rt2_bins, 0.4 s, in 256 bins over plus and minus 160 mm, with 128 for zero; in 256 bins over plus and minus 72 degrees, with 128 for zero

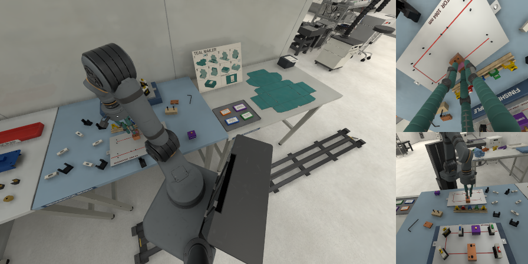R 477 -161 71, 0 0 -100, 70 72 0, 21. Base. Camera -32 101 665, 22 -54 -81, -92 -38 0

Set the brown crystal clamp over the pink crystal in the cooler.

0 123 101 137 128 128 125 146 128 128 128
